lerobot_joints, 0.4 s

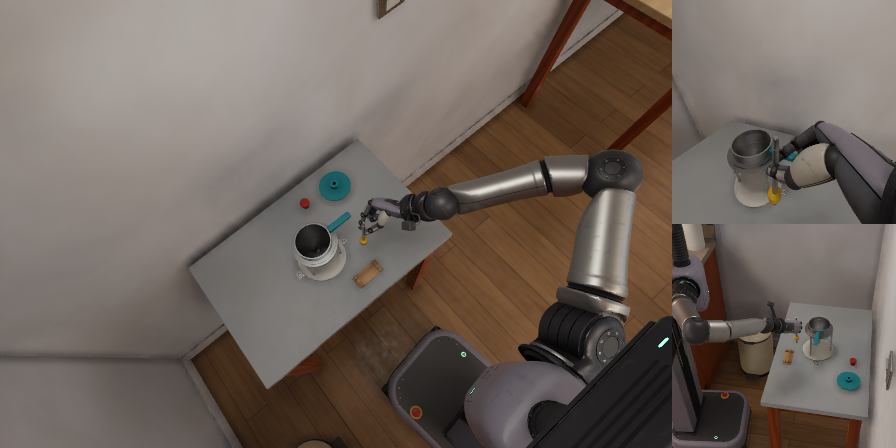R joints 125 63 38 119 46 12 -64, 516 -101 243, 11 74 -66, 99 -14 0, 0, tips 13 30 105, 14 47 106, 6 37 56, -9 35 50. Torso joints 834. Base. Camera 282 100 1113, 31 -17 -93, -72 -69 -11
{"j1.pos": 125.3, "j2.pos": 63.5, "j3.pos": 37.8, "j4.pos": 118.8, "j5.pos": 45.6, "j6.pos": 12.1, "j7.pos": -64.4, "grip.pos": 0, "thumb_x.pos": 12.8, "thumb_y.pos": 29.9, "thumb_z.pos": 104.5, "index_x.pos": 13.5, "index_y.pos": 47.2, "index_z.pos": 105.7, "middle_x.pos": 5.7, "middle_y.pos": 36.9, "middle_z.pos": 56.1, "ring_x.pos": -8.6, "ring_y.pos": 34.9, "ring_z.pos": 49.5, "t1.pos": 833.7, "forward.pos": 0.0, "left.pos": 0.0, "turn_left.pos": 0.0}

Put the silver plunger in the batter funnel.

{"j1.pos": 129.7, "j2.pos": 38.6, "j3.pos": 37.9, "j4.pos": 103.1, "j5.pos": 62.6, "j6.pos": 7.4, "j7.pos": -60.3, "grip.pos": 0, "thumb_x.pos": 13.0, "thumb_y.pos": 37.1, "thumb_z.pos": 102.4, "index_x.pos": 14.6, "index_y.pos": 40.4, "index_z.pos": 103.5, "middle_x.pos": 5.7, "middle_y.pos": 36.8, "middle_z.pos": 56.5, "ring_x.pos": -8.6, "ring_y.pos": 34.9, "ring_z.pos": 49.4, "t1.pos": 833.0, "forward.pos": 0.1, "left.pos": 0.0, "turn_left.pos": 0.0}
